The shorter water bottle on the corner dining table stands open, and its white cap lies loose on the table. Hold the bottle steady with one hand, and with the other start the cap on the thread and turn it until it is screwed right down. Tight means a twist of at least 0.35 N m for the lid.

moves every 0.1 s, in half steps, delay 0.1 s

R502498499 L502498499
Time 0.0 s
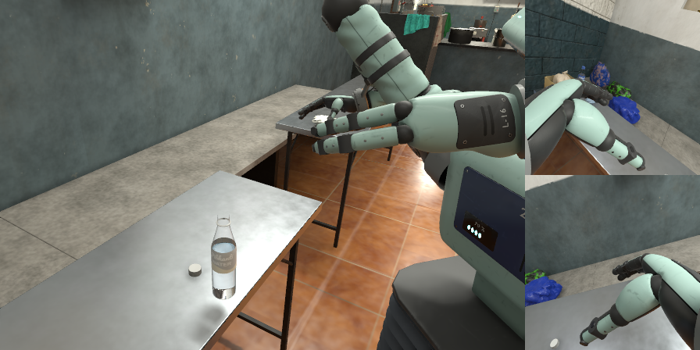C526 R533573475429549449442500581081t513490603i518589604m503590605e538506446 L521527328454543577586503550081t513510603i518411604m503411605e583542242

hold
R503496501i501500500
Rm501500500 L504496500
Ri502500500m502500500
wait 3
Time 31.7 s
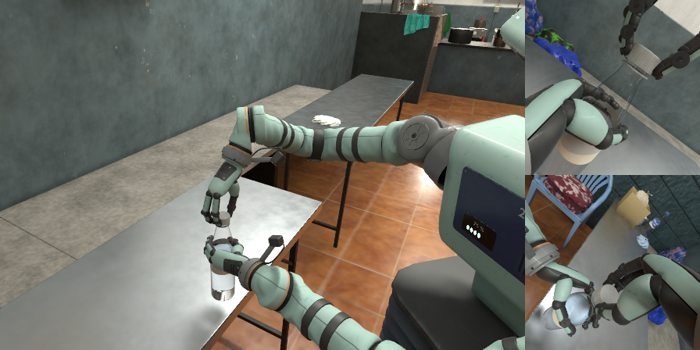C526 R480606405500600500435500424023t513521604i520556605m504556605e537591475 L479627412485515598599500515023t514475603i518433607m505446605e561614322

hold
R502496499501510502500
R502496499501514502500
R501496502500514500500t505529487i498485494m501484492
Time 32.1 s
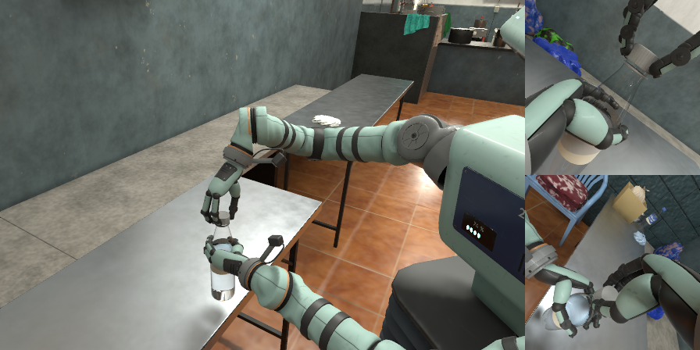C526 R480606405500600500431499427014t524527602i518552604m503555605e537590475 L479627413485515598599500515023t514475603i518434607m504446605e561614322

R501496502500512500500t490517493i500489496m501486494
Rt490504501i500492498m500489496 Lt502477492
Ri500492498m500490496
Rt492504499i499490496m500489495
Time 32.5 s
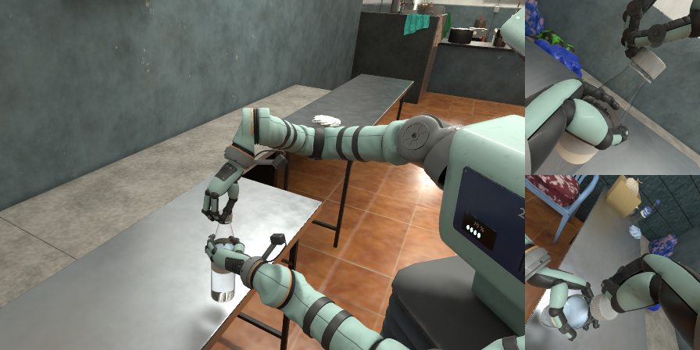C526 R479606405500600499427499432000t525548595i518545603m504548603e537590475 L480626413484515598599501516023t513476603i519435607m504446604e562615323

Rt492506498i499489496m500487495
Rt492507497m499487494
hold
Rt492507496i499488495m501488493
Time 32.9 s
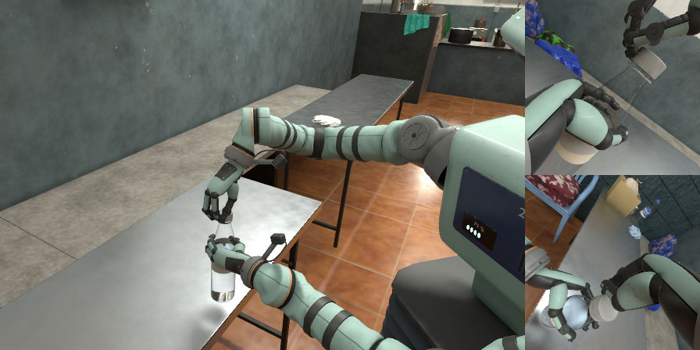C526 R479605405500600499427499432000t525548596i517544603m502545604e537590475 L480626413483515597599501517023t513476603i519435607m504446604e563615324

R502496499i499489496m503488494 L501496497500500500500
Rt493507495
Ri500489496 Lt504477492i498507499
Ri500489496
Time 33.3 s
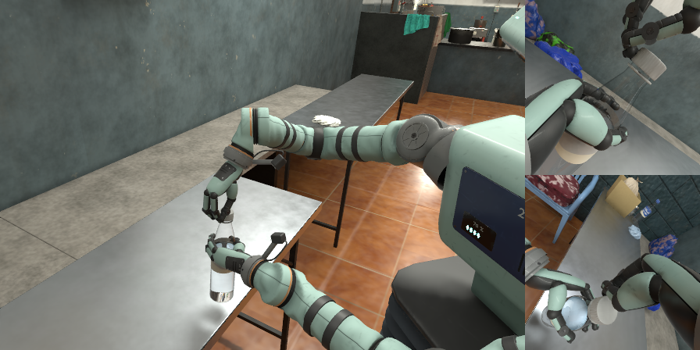C526 R479606405500600499427499432000t523548596i515544604m503542603e537590475 L480626413483516597599502517022t512476603i518435607m504447604e563615324

Rt495507494
Rt495501498i502494498m502495497
Rt494494502i503498501m502498499 L502498495
Rt493487505i503502503m502501501
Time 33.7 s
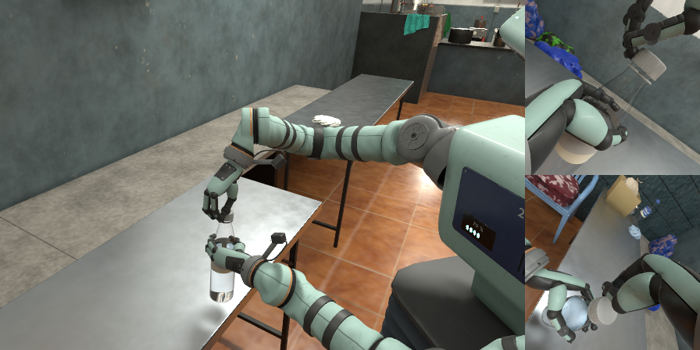C526 R479605405500600499427499432000t522546596i514543604m504542603e537590475 L480626413483516597599502517021t512476602i518437606m504447604e563615324

R504498498t493485505i503504502m501502501
R503496496t492491503i501500500m500499499
R500496496t494505499i500491496m500493496
R499492494t496517492i498486492m499488493
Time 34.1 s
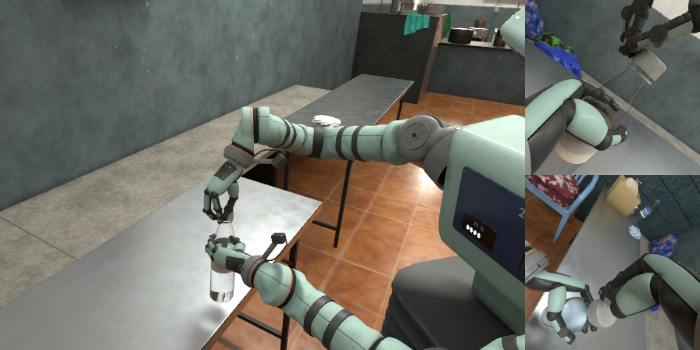C526 R479605404500600499426499432000t521539598i517545606m505544603e537589475 L480626414483516597599502517021t512475602i518436606m504446604e563615324

R498486490i499487493
R498480490t497517492i501486493
R500472491i502489494m499493496
R502462499499502503500t495508497i502491496m500499499
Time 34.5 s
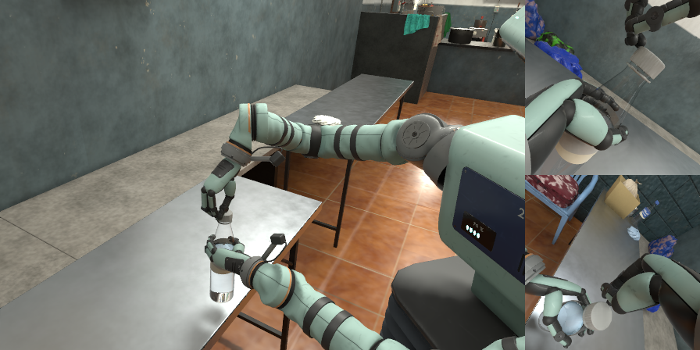C526 R478602403500600500426500432000t524545597i517543605m504535599e535588473 L480626413483516597599502517021t513475602i518436606m504446604e563615323

R507452510497504508500t491489505i502508500m501518506
R512448521493508514500t490464508i505526502m503535508
R516452530492512521500t490462508i503528502m503540506e531498528
R517462536490514527500t491464505i502522501m500527502
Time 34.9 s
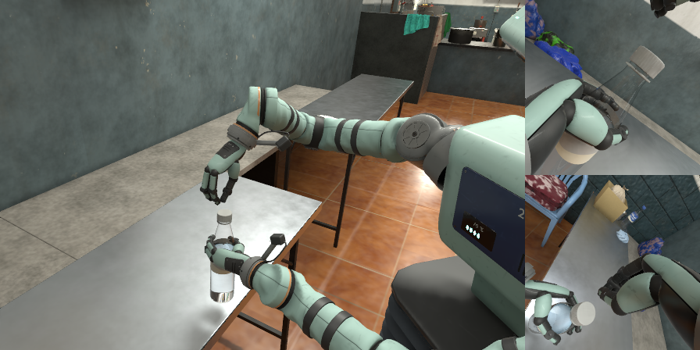C526 R479592406491600497424491436013t518530603i519556606m506555605e536583477 L480626413483516597599502516021t513475602i518436606m504446604e562615323

R515470537490516527500t497480500i501515499m499514500
R515476537490518527500
R516482534491516528500
R516484534491516528500
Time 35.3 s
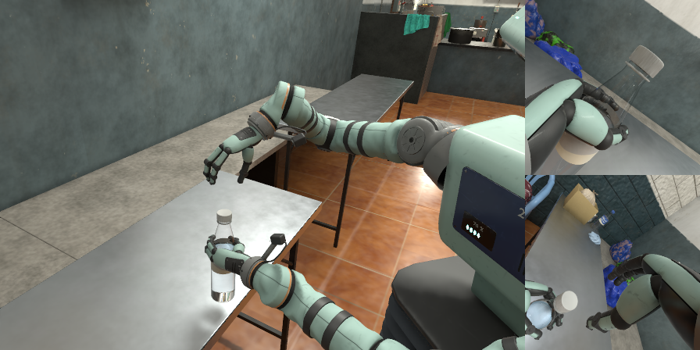C526 R481586414470595491421470447060t513503605i520575605m506576606e546587483 L480626413484516597599502516021t514475602i517436606m504446604e562615323

R516486534491516528500
R514490531492516526500
R513492527494514520500e534556488
R509494520496510515500e527546487
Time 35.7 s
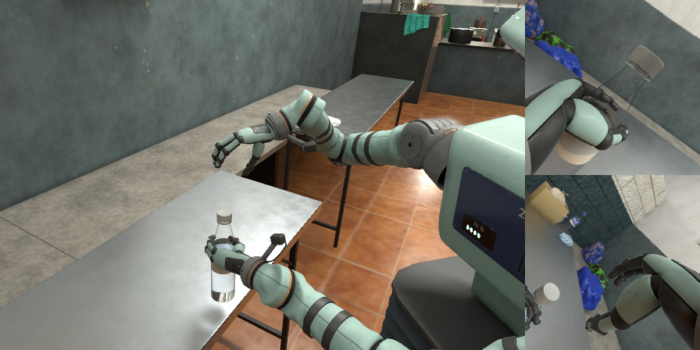C526 R484584422450586490423451459061t513502604i520577605m505576606e558598485 L480626413484516597599502516021t514475602i517436606m504446604e562615323

R507496514497508512500e522530490
R506496508e513518494
R504496503499502503500e503508496
hold
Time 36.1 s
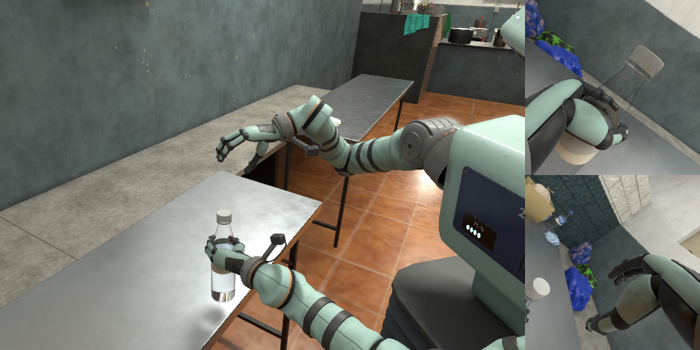C526 R485583425443582490425444464061t513502604i520577605m505576606e563605483 L480626413483515597599501517021t514475602i517436606m504446604e562615323

hold
hold
hold
hold
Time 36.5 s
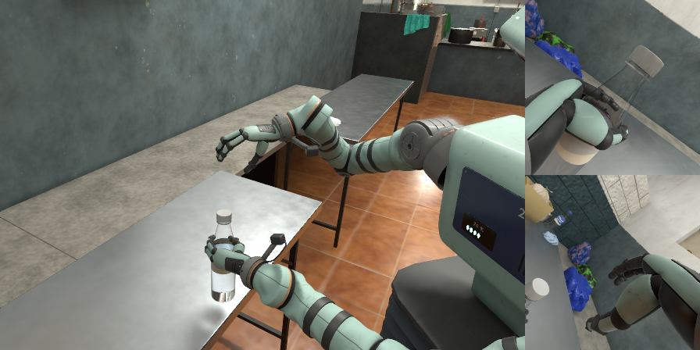C526 R484583425443582490425444464061t513502604i520577605m505576606e563605483 L480626413483515597599501517021t514475602i517436606m504446604e562615323

R503498496
hold
hold
hold
L503496496504500498500
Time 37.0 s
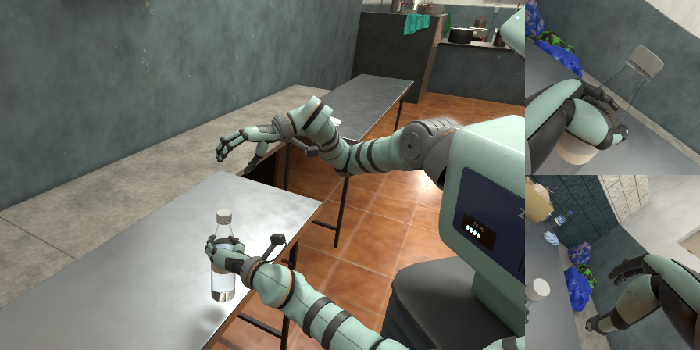C526 R484583424443582490425444464061t513502604i520577605m505576606e562605483 L480626413483515597599501517021t514475602i517436606m504446604e562615323

L501496493505500497500
L500498491508500498500
L500498491510500498500
L500498491507500497500
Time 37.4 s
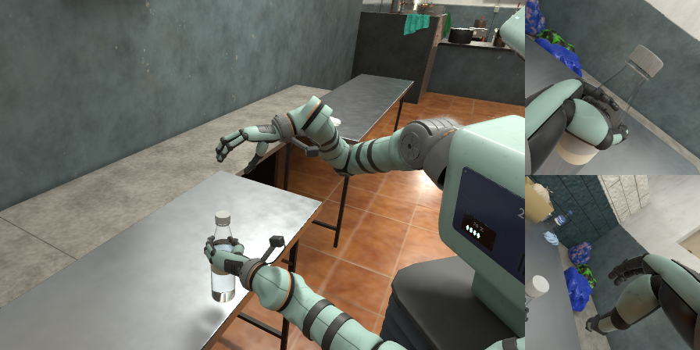C526 R484583425443582490425444464061t513502604i520577605m505576606e562605483 L479626412484512598599500516021t514475602i517436606m504446604e563616323

L500498491505500497500
L500498496504500498500
hold
hold
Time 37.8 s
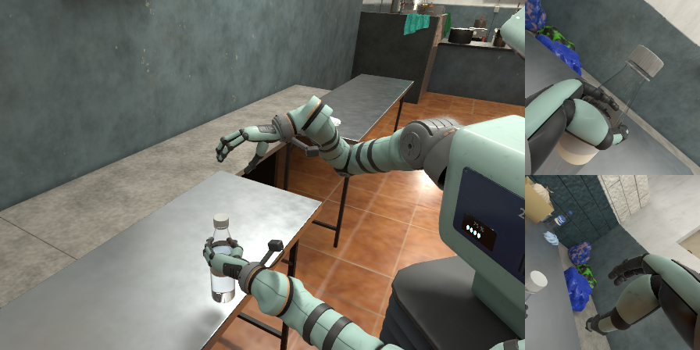C526 R484583424443582490425444464061t513502604i520577605m505576606e562605483 L479626411484508598599498516021t514475602i517436606m504446604e563616322

hold
Lt500489497i500503500m500506498
Lt501500500i500501500m500501500
Lt500501500i500499500m500499500
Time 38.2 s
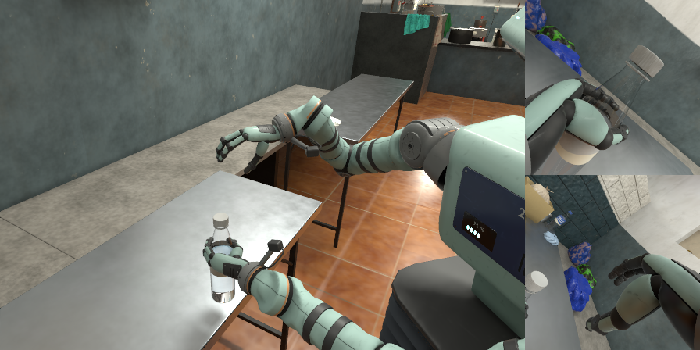C526 R484583424443582490425444464061t513502604i520577605m505576606e562605483 L479626411484508598599498516023t514476602i518435606m504446604e563616322

Lt500501500i500498500m500498500
Li500497500m500498500
Lt500501500i500497500m500497500
Lt499509501i499492499m500487500
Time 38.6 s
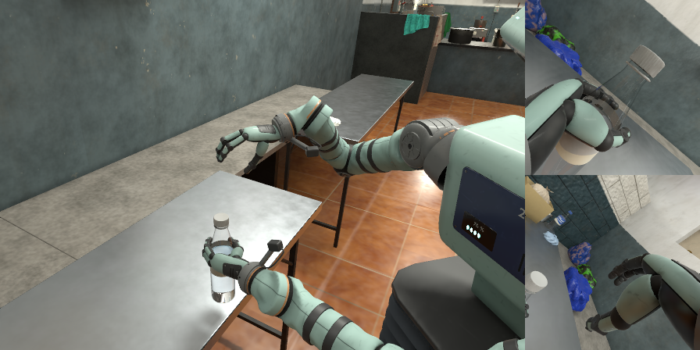C526 R484583425443582490425444464061t513502604i520577605m505576606e562605483 L479626411484508598599498516028t514479603i518433606m504444605e563616322

Lt499519501i499487498m500481500
Lt498528500i500483498m500480500
Lt499528498i500485499m499480500
Lt500517499m499483501
